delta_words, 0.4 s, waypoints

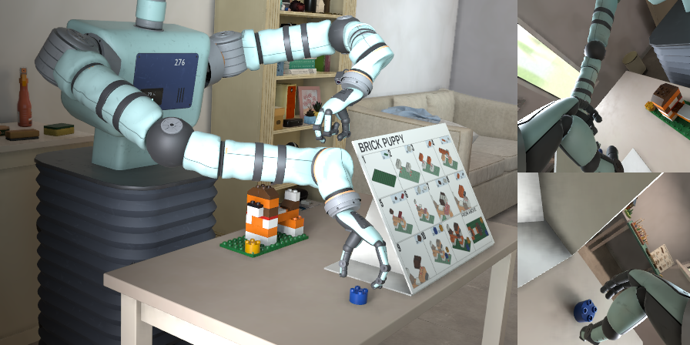R 200 421 1096, -11 98 -14, 77 0 -64, 56, tips 13 4 105, 17 74 106, 3 73 105. L 159 226 1331, 0 100 0, 70 0 71, 28, tips 13 -12 91, 13 -67 92, 5 -37 62. Base. Camera 467, 1 22 98, 100 -5 0

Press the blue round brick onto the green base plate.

R right 1 down 26 near 1 tipaway 0 close 31t500516500i500483500m500482500 L right 0 open 1t500499500i500500500m500500500 B500500500
